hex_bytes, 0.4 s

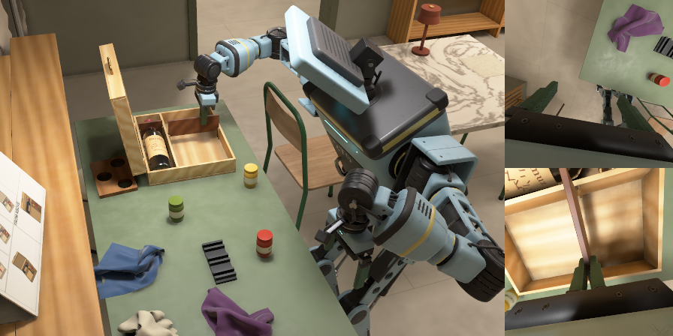R -137 1097 1645, -9 100 -3, -30 1 95, 7. L 230 908 816, 0 100 0, -43 0 90, 110. Base. Camera 1192, 2 62 78, 100 -3 0

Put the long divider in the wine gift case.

7F18058EA800800800FFC800800800800800800000800800800
